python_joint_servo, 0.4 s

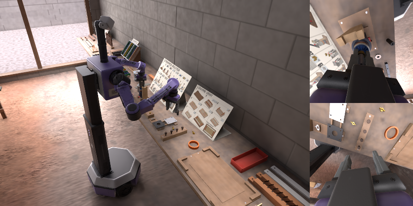R joints 135 115 58 120 27 138 112, 331 -500 253, 0 0 -100, 42 -91 0, 64. L joints 65 42 102 113 -72 -113 -21, 436 116 150, 0 0 -100, -81 59 0, 21. Torso joints 813. Base. Camera -500 -1548 1131, 46 71 -52, 84 -55 -1
right.servo_j([2.363, 2.014, 1.013, 2.102, 0.466, 2.407, 1.948])
right.gripper.move(0.064)
left.servo_j([1.132, 0.729, 1.783, 1.965, -1.261, -1.968, -0.361])
left.gripper.move(0.021)
torso.move(0.813)
base.move(0.000, 0.000, 0.000)

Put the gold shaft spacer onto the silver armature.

left.servo_j([1.130, 0.729, 1.783, 1.966, -1.265, -1.967, -0.362])
left.gripper.move(0.048)
base.move(0.000, 0.000, 0.001)
